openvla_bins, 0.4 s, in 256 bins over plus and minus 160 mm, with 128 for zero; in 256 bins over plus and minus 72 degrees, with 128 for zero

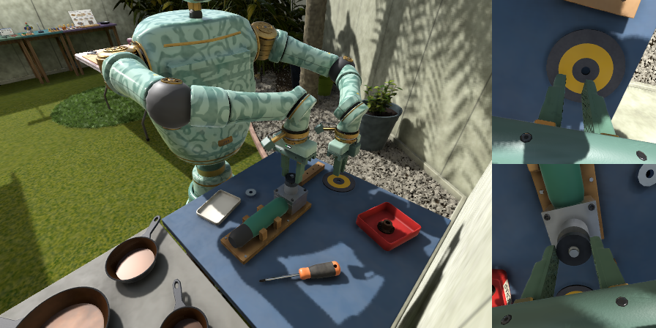R 131 31 725, 5 81 58, -68 -40 61, 37. L 308 20 843, 5 81 58, 73 -42 53, 20. Base. Camera 585, -5 -81 -58

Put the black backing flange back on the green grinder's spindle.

129 137 135 128 128 128 63 128 128 128 128 128 128 46 128 128 128
